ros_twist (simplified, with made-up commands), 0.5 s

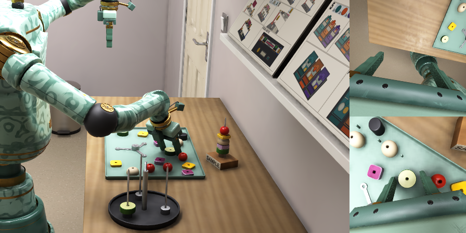R 553 -56 23, 32 33 -89, 72 -69 0, 56. L 348 342 302, 0 0 -100, 0 -100 0, 110. Base. Camera 312 -1795 771, 13 93 -34, 99 -12 5

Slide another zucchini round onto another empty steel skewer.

right_twist: {linear: {x: -0.003, y: -0.013, z: 0.020}, angular: {x: 0.00, y: 0.00, z: 0.02}}
right_gripper: {position: 0.031}
left_twist: {linear: {x: 0.000, y: 0.000, z: 0.000}, angular: {x: 0.00, y: 0.00, z: 0.00}}
left_gripper: {position: 0.110}
cmd_vel: {linear: {x: 0.000, y: 0.000}, angular: {z: 0.000}}
